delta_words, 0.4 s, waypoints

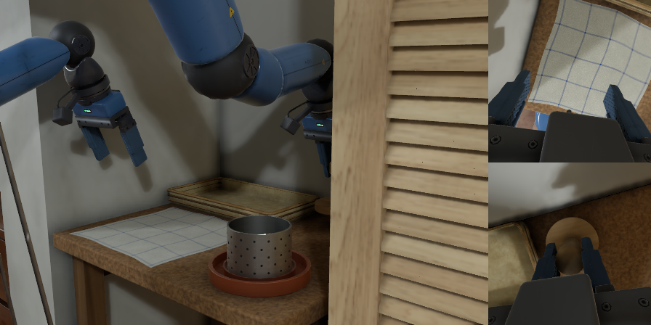R 181 219 1042, 23 95 21, 67 0 -74, 31. L -237 178 1016, 24 91 33, 81 0 -59, 94. Base. Camera 330, 0 19 98, 100 1 0

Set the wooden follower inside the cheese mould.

R left 25 up 67 near 34 cw 2 close 30 L right 0 B500500500
